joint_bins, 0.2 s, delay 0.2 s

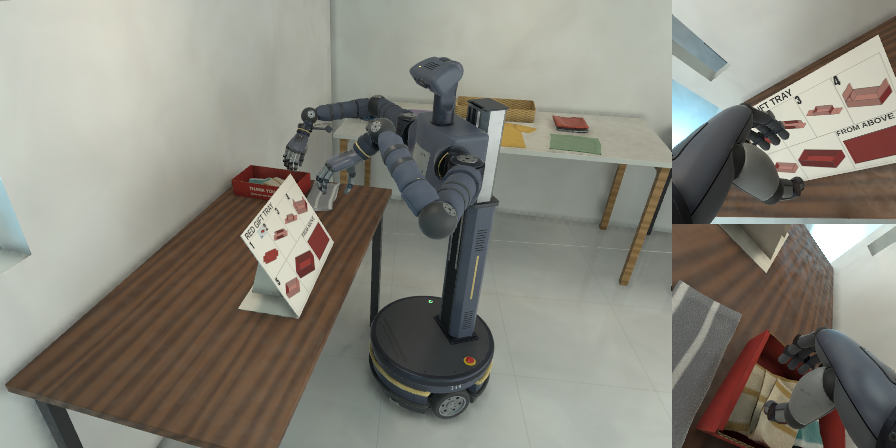R joints 95 90 -98 96 118 -57 -63, 478 -459 911, 17 -6 -98, 55 84 4, 51, tips 15 14 124, 21 80 125, 4 80 125, -13 80 122, -28 82 109. L joints 90 54 -55 129 73 -95 57, 460 171 1096, 13 -3 -99, -97 22 -14, 52, tips 15 -13 124, 21 -80 125, 4 -80 125, -13 -80 122, -28 -82 110. Torso joints 616. Base. Camera 753 1400 1703, -20 -84 -50, -97 24 -1

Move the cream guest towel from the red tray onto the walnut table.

128 127 128 128 128 128 128 137 128 128 128 128 128 128 128 128 128 128 128 128 128 128 128 128 128 128 128 128 128 128 138 128 128 128 128 128 128 128 128 128 128 128 128 128 128 128 128 128 128 128
